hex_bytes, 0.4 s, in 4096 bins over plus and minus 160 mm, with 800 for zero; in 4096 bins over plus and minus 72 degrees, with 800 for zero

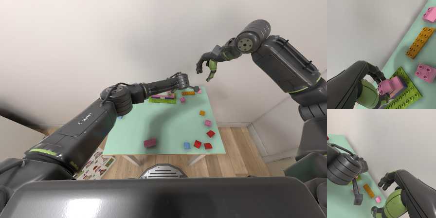R 194 335 433, 0 100 0, -43 0 90, 49, tips 15 15 124, 24 79 125, 6 79 126, -10 40 66, -21 39 59. L 41 531 511, -35 93 6, -10 3 -99, 26, tips 15 -25 124, 23 -66 125, 6 -66 125, -10 -43 56, -22 -42 50. Base. Head -1 55. Camera 1346, 0 82 57, 100 0 0

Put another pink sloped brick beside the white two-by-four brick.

8008008008008008007BD8008008008008008008008008008008008008008008008217F984E800800800E2B7FF7A87D48038277F68038227F2800800800800800800800800800800800
